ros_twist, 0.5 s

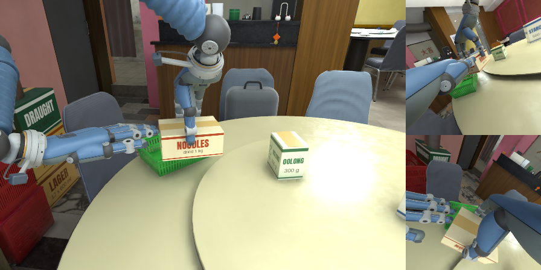R 790 -203 188, -5 3 -100, 61 79 -1, 122, tips 26 5 198, 36 153 201, 7 153 199, -22 153 193. L 585 -133 82, 43 -15 -89, -90 2 -44, 47, tips 92 -165 119, 47 -231 152, 8 -245 162, -31 -231 155. Camera 275 -702 515, 69 58 -44, 64 -77 0

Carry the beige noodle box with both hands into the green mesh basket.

right_twist: {linear: {x: 0.056, y: 0.126, z: -0.010}, angular: {x: 0.00, y: 0.00, z: 0.57}}
right_gripper: {position: 0.107}
right_thumb: {thumb_x: 0.000, thumb_y: 0.000, thumb_z: 0.000}
right_index: {index_x: 0.000, index_y: 0.000, index_z: 0.000}
right_middle: {middle_x: 0.000, middle_y: 0.000, middle_z: 0.000}
right_ring: {ring_x: 0.000, ring_y: 0.000, ring_z: 0.000}
left_twist: {linear: {x: 0.035, y: 0.027, z: -0.010}, angular: {x: 0.00, y: 0.00, z: 0.39}}
left_gripper: {position: 0.046}
left_thumb: {thumb_x: 0.000, thumb_y: 0.000, thumb_z: 0.000}
left_index: {index_x: 0.000, index_y: 0.002, index_z: 0.000}
left_middle: {middle_x: 0.000, middle_y: 0.000, middle_z: 0.000}
left_ring: {ring_x: 0.000, ring_y: 0.000, ring_z: 0.000}
